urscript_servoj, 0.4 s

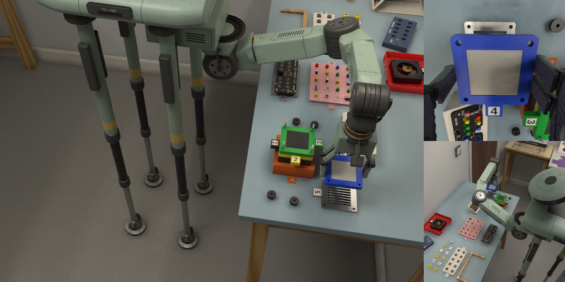R joints -4 110 75 87 71 105 -1, 610 -353 108, 0 0 -100, -100 -6 0, 89. Torso joints 549. Base. Camera 443 -1081 1025, -15 63 -77, 98 22 0
servoj([-0.0744, 1.9171, 1.3082, 1.5177, 1.2312, 1.8333, -0.0221])
rq_move(66)
set_torso([0.549])
set_base([0.000, 0.000, 0.0000])

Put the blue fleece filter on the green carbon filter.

servoj([-0.2115, 2.0101, 1.1301, 1.7164, 1.0468, 1.8997, -0.1803])
rq_move(82)
